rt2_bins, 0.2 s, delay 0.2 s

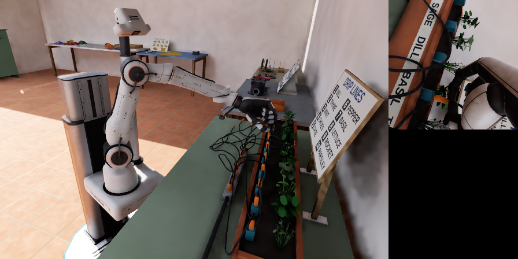R 526 512 982, 86 -24 -45, 28 96 1, 0, tips 26 58 154, 33 75 157, 9 62 92, -14 59 82, -30 59 75. Base. Camera 882 -432 1420, -60 68 -43, 74 67 3

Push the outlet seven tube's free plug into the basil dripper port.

0 127 128 127 128 129 147 255 128 128 128 128 128 128 128 128 128 128 129 128 128 128 128 128 128 128
